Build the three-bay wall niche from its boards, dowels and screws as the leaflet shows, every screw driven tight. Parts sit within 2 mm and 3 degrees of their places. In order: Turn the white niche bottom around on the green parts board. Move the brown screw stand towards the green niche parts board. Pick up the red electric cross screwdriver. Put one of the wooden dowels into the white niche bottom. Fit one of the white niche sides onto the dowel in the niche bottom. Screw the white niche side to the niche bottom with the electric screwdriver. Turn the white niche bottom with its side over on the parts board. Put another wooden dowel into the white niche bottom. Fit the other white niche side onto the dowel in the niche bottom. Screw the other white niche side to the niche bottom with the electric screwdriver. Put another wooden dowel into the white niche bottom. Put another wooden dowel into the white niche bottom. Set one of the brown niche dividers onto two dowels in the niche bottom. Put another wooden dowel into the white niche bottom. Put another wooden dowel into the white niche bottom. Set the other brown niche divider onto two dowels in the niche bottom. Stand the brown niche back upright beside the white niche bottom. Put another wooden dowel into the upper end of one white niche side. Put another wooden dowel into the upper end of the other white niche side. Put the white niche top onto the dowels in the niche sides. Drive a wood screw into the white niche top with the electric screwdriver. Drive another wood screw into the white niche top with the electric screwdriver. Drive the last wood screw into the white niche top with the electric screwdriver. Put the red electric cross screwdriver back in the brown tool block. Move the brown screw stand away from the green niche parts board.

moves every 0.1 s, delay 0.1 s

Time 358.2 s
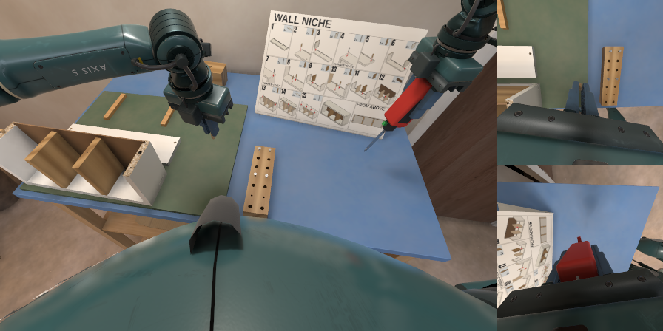C554 R586582350499600500510500400042e620539283 L472587339509598520591500458006e395534296 E494554

L442490484499506500500e455496462
L442496484e458499458
L450504486e467501462
L462512489
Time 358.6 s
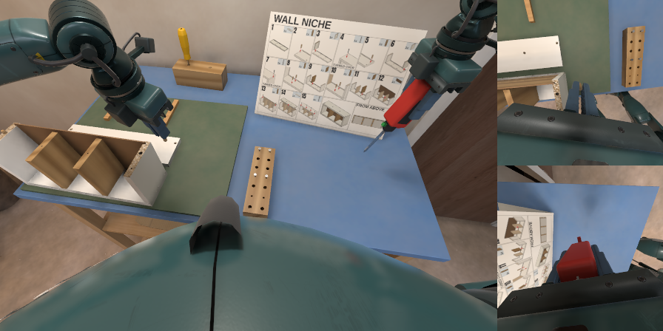C554 R586582350499600500510500400042e620539283 L450584333510598519588500452006e381534283 E494554

L477513493
L491507497
L498502500
hold
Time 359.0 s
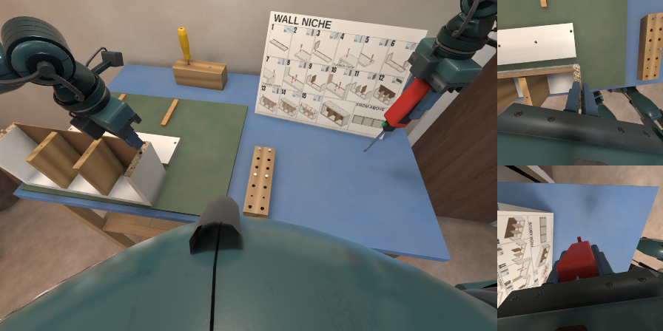C554 R586582350500600500510500400042e620539283 L439587330510598518588500452006e374535274 E494554

L500500500
L499502500
L497504501
L497506501499500501500
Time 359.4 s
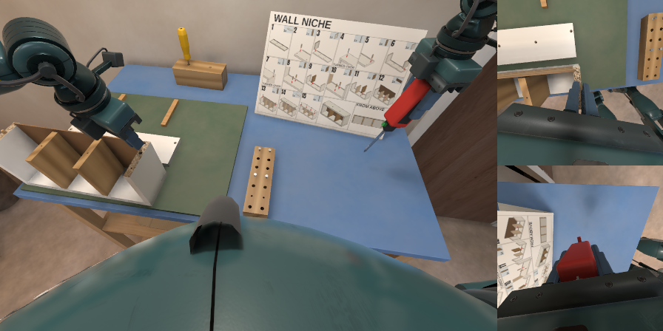C554 R586582350500600500510500400042e620539283 L439588330510598518588500452006e374535274 E494554

L499506500
L500507500
L500509500
L500511500
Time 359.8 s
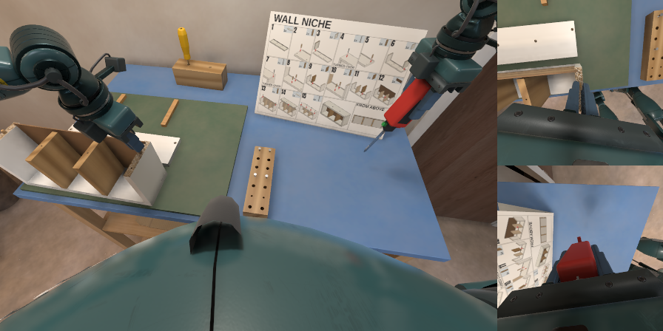C554 R586582350500600500510500400042e620539284 L438590331509598518588500452006e374537274 E494554

L500513500
L499510500
L499504500
L499501500
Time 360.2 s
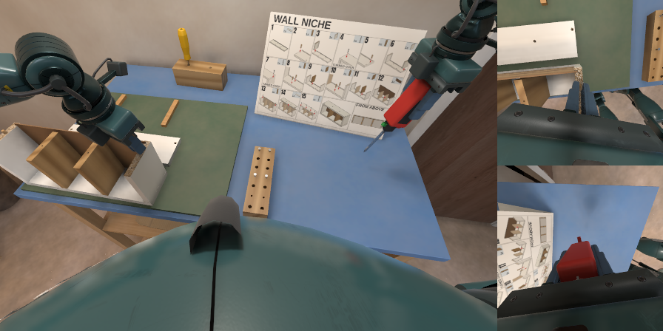C554 R586582350499600500510500400042e620539284 L438592331509598518588501452006e374537274 E494554

L500500500
hold
hold
hold
L500500500500500500511
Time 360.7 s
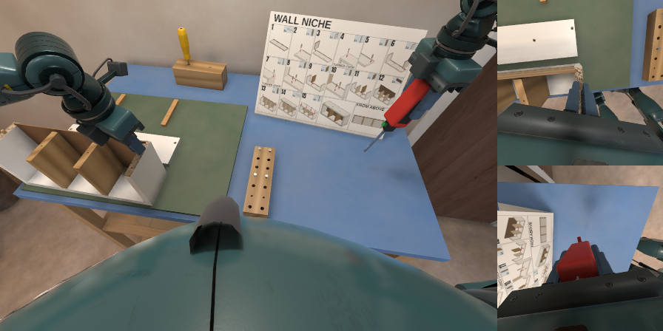C554 R586582350500600500510500400042e620539284 L438592331509598517588500452006e374537274 E494554

hold
hold
hold
L500496500
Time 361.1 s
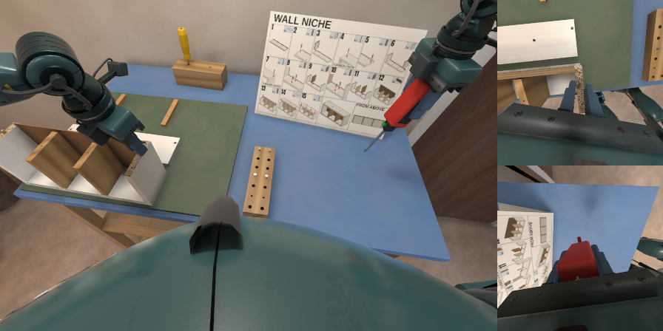C554 R586582350500600500510500400042e620539283 L438592331509598517588500452017e374537274 E494554

L499490500
L499488500
hold
hold
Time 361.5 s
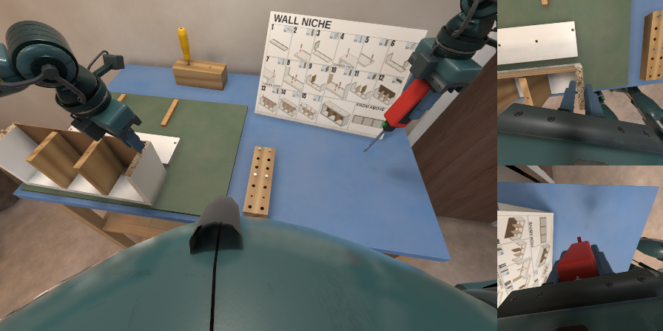C554 R586582350500600500510500400042e620539284 L438589331509598517588500452017e374536274 E494554

L500500500
hold
L500500500500500499483
hold
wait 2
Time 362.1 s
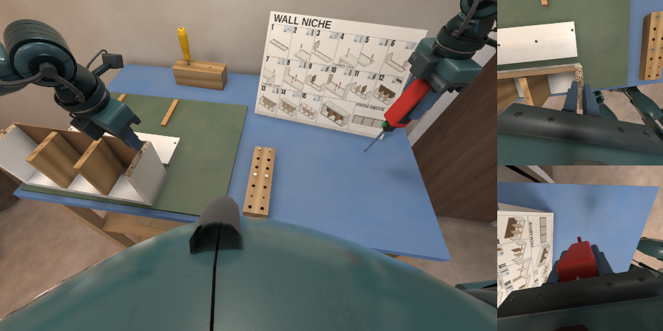C554 R586582350500600500510500400042e620539283 L438588331510598517588500452006e374536274 E494554

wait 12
L500500499
hold
L500504500
L500511500
